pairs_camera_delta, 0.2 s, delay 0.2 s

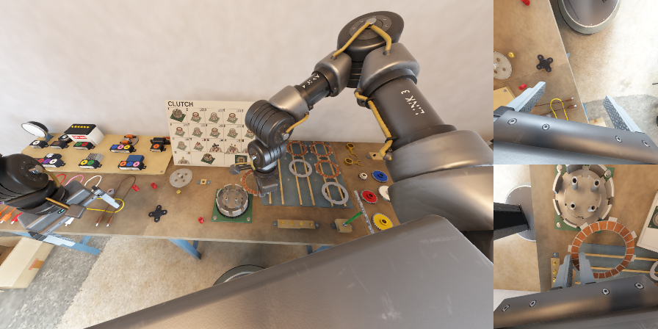R 50 92 573, 0 62 79, -27 -75 60, 13. L -420 155 449, 0 63 78, -53 66 -53, 110. Base. Head -15 51. Camera 640, 0 -62 -78

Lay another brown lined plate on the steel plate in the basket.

R: position x=-82 y=+26 z=-18 rotation rx=-0.4 ry=-2.8 rz=-3.0 grip=-6 | L: position x=+0 y=+0 z=+0 | base forward=+0 left=+0 turn_left=+0.0
